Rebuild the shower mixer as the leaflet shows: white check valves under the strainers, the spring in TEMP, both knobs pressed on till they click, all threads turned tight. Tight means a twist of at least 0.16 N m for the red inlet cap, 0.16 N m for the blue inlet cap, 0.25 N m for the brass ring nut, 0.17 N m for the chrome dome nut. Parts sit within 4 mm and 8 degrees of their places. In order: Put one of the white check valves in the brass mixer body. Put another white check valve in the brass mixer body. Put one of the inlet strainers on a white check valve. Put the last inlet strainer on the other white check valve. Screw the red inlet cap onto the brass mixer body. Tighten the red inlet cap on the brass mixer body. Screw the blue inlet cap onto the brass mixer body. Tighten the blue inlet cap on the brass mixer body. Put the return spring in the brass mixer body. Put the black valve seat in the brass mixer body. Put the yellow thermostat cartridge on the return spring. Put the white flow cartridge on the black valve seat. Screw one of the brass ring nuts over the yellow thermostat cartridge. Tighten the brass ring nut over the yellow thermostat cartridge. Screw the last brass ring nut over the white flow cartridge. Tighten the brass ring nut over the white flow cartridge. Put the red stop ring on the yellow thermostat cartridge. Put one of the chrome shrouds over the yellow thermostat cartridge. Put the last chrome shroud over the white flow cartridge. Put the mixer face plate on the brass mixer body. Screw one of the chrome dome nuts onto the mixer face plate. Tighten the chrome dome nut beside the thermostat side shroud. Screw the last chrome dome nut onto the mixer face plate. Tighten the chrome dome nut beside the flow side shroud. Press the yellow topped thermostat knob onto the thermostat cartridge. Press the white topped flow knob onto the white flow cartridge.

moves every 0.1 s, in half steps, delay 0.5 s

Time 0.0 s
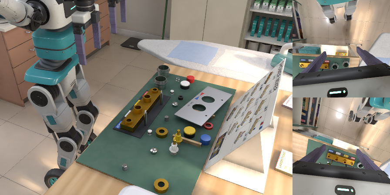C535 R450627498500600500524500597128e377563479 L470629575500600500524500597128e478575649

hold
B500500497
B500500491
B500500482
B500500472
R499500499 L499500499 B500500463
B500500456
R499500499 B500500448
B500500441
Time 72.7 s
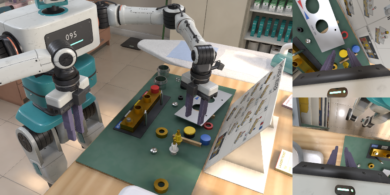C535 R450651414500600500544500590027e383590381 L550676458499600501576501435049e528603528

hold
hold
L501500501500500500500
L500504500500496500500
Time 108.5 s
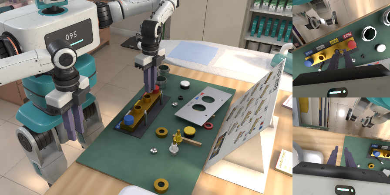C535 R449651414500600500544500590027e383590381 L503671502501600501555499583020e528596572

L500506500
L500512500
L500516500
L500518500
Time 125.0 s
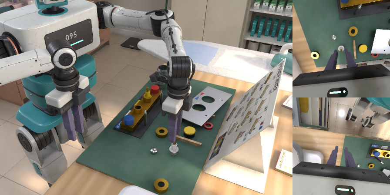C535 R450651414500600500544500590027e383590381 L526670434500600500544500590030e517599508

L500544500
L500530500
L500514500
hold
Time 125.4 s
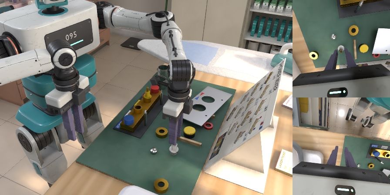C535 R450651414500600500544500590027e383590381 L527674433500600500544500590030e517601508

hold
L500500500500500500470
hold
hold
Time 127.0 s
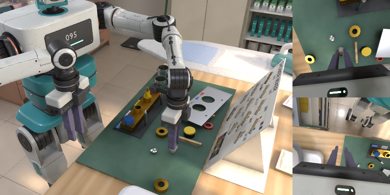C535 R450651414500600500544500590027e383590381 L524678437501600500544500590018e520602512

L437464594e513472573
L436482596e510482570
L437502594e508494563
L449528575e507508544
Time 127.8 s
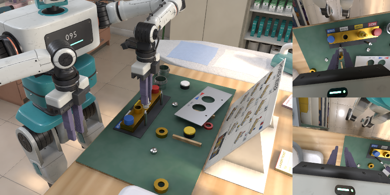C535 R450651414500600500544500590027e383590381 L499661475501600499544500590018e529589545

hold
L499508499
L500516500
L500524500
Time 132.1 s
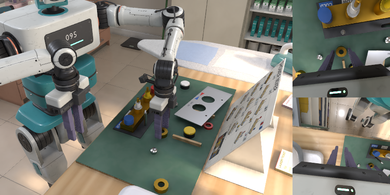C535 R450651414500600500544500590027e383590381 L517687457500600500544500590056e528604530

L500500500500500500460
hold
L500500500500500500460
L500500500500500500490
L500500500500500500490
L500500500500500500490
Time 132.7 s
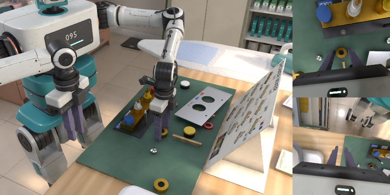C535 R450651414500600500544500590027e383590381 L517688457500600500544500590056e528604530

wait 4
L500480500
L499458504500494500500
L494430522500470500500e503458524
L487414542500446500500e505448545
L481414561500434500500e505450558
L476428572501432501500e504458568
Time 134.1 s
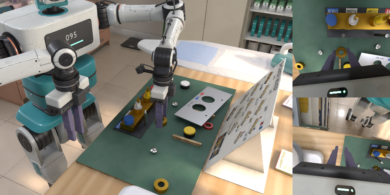C535 R450651414500600500544500590027e383590381 L515672463501600499517501599045e529594539

L471494589503430503500
L477500571503436503500
L488504540501462501500
L496502513501488501500
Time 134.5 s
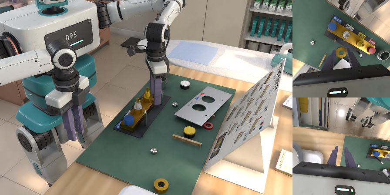C535 R450651414500600500544500590027e383590381 L509662483501600499466501594045e529589559

L500500500501498501500
hold
L500502500
L500508500
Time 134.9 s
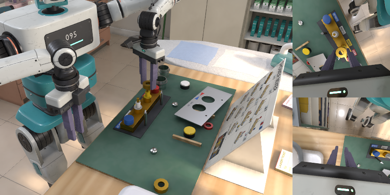C535 R450651414500600500544500590027e383590381 L503661501500600500426501567045e526590573

L500516500
L500524500
L500532500
L500536500
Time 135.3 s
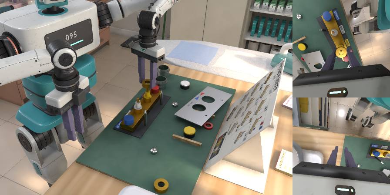C535 R450651414500600500544500590027e383590381 L503661501500600500424500565045e526590572

L500536500
L499534499
L499534499
L500526500
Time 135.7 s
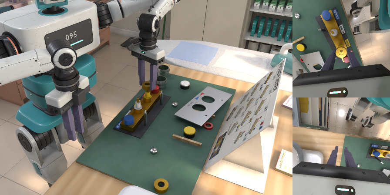C535 R450651414500600500544500590027e383590381 L503665501500600500424500566045e527592572

L500516500
hold
hold
hold
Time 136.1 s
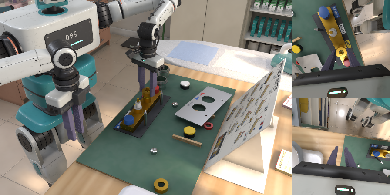C535 R450651414500600500544500590027e383590381 L503673501500600500424500566045e528595571

L500502500500548500500e500494503
L500502500500598500500
L500502500500616500500
L500502500500616500500e500502500
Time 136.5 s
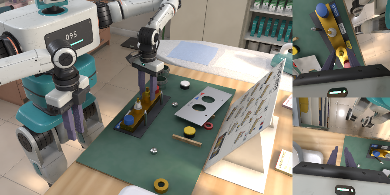C535 R450651414500600500544500590027e383590381 L503676501500600500424500566045e528596571

L500502500500616500500
L500502500500618500500
L500502500500618500500e500500500
L500502500500616500500
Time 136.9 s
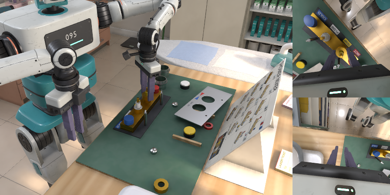C535 R450651414500600500544500590027e383590381 L503676501500600500473500596045e528596571

L500502500500616500500
L500502500500616500500e500502500
L500502500500618500500
L500502500500618500500
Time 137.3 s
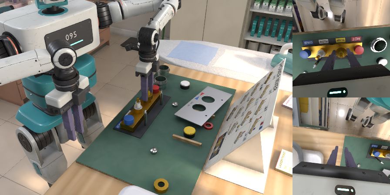C535 R450651414500600500544500590027e383590381 L503676501500600500557500582045e528596571

L500502500500616500500e500500500
L500502500500616500500
L500502500500616500500
L500502500500616500500e500502497
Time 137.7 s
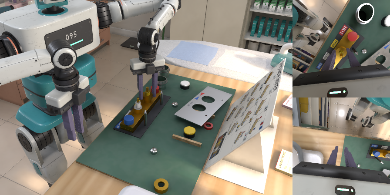C535 R450651414500600500544500590027e383590381 L503676501500600500600500508045e528597571

L500502500500616500500
L500502500500616500500
L500502500500616500500e498496496
L500502500500616500500
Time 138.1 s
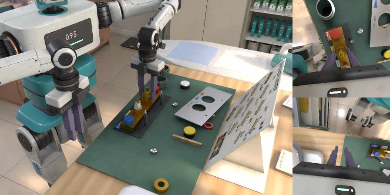C535 R450651414500600500544500590027e383590380 L503676501500600500570500428045e528598571

L500502500500616500500
L500502500500616500500
L500502500500616500500e500500494
L500502500500616500500
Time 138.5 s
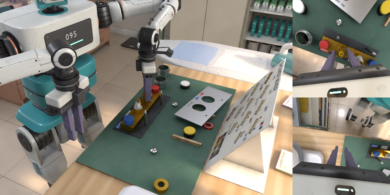C535 R449651414500600500544500590027e383590381 L503676501500600500489500401045e528597571

L500502500500616500500
L500502500500608500500e500500497
L500502500500566500500
L500502500500524500500
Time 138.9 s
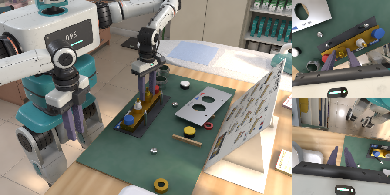C535 R450651414500600500544500590027e383590381 L503676501500600500416500446045e528598571

hold
hold
L500504500500498500510
L500504500500498500508
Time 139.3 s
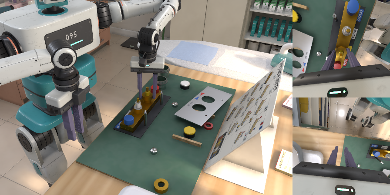C535 R450651414500600500544500590027e383590381 L503676501500600500401500515045e528598571

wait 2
L500502500
hold
L500498500499492499500
L500500500500452500500
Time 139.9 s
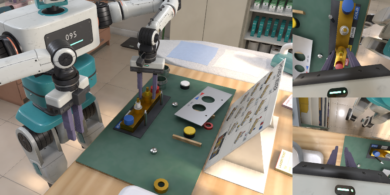C535 R449651414500600500544500590027e383590381 L503677501500600500401500517053e528598571

L500500500500410500500
L501500499500392500500e500496497
L501500499500388500500
L500498500500386500500
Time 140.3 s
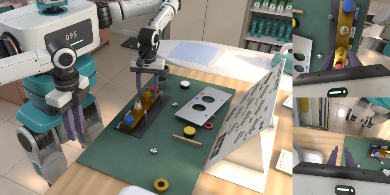C535 R450651414500600500544500590027e383590381 L503677501500600500401500514053e528598571

L499500501500388500500e498494496
L500500500500388500500
L500500500500388500500
L500500500500388500500
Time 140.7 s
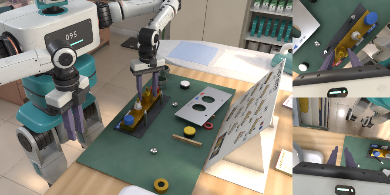C535 R450651414500600500544500590027e383590381 L503677501500600500418500443053e528598571

L500500500500388500500e500496500
L500500500501386501500
L500500500501386501500
L500500500500388500500e499494499
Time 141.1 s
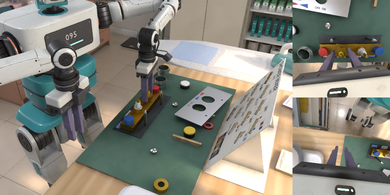C535 R450651414500600500544500590027e383590381 L503677501500600500490500401053e528598571

L500500500500388500500
L500498500500388500500
L500500500500388500500
L500500500500388500500e500496500
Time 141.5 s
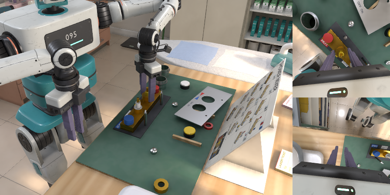C535 R450651414500600500544500590027e383590381 L503677501499600500569501428053e528598571

L500500500500388500500
L500500500500388500500
L500500500501388501500e501500501
L500500500500386500500
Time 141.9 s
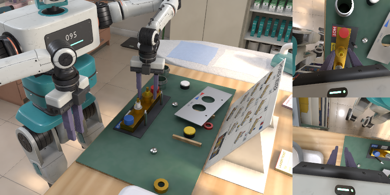C535 R450651414500600500544500590027e383590381 L503677501500600500600500504053e528597571

L500500500500394500500e500494503
L500500500500436500500
L500500500500478500500
hold
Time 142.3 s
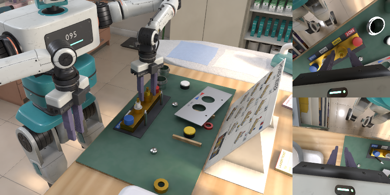C535 R450651414500600500544500590027e383590381 L503677501500600500562500578053e528597571

hold
L500500500500500500460
L500500500500500500460
L500500500500500500460
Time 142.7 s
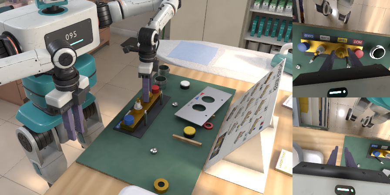C535 R450651414500600500544500590027e383590380 L503677501500600500516500599053e528596571

hold
L500500500500500500460
L500500500500502500490
L500500500500508500490
L500500500500548500490
L500500500500590500500
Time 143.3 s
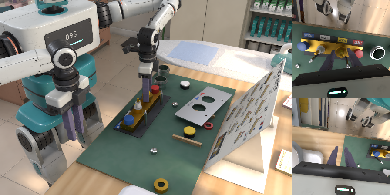C535 R450651414500600500544500590027e383590381 L503677501500600500516500599045e528596571

L500500500500608500500e499498499
L500500500500612500500
L500500500500614500500
L500500500500614500500
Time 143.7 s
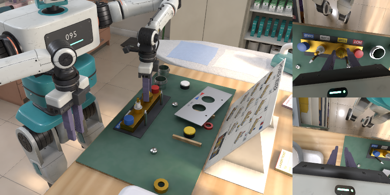C535 R450651414500600500544500590027e383590381 L503677501500600500523500597045e528596571

L500500500500612500500e500498497
L500500500500612500500
L500500500500614500500
L500500500501614499500
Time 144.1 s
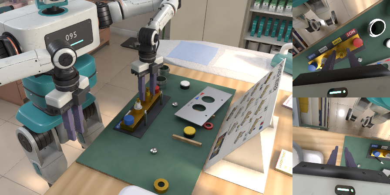C535 R450651414500600500544500590027e383590381 L503677501500600500587500550045e528597571

L500500500501612499500e501496499
L500500500500612500500
L500500500500614500500
L500500500500614500500e500500500
